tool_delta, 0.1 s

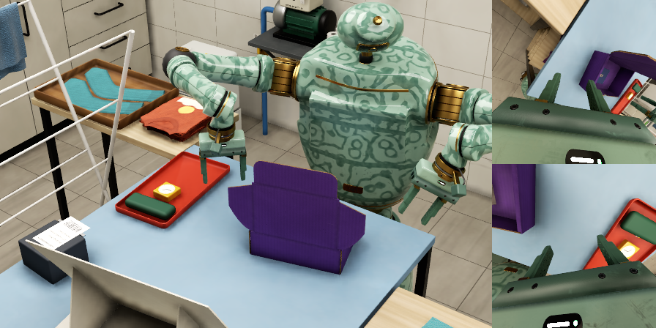R -82 1061 1604, 1 100 0, -99 1 -10, 85. L 358 1034 1394, -46 89 -2, -88 -45 15, 49. Base. Camera 1186, -1 54 84, 100 2 0

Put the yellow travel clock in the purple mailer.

R453561500500499535500 L500500500500500500500 B500500500
